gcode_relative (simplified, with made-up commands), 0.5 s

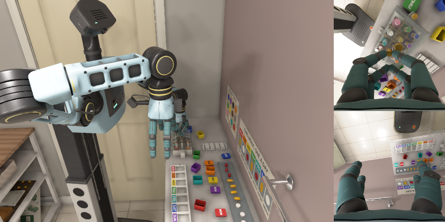R 364 -304 456, 0 0 -100, 0 100 0, 112, tips 19 -66 131, 19 66 131, -19 66 131, -19 -66 131. L 350 235 127, 0 1 -100, 76 65 0, 7, tips 19 11 130, 19 -12 130, -19 -5 130, -19 5 130. Base. Camera 471 -840 831, -15 87 -46, 99 14 -5

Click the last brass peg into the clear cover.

T1 G91 G1 X0.1 Y-0.3 Z-0.1
T2 G91 G1 X15.0 Y-52.8 Z-15.9 A-0.1 B-0.1 C-20.5 S0.0
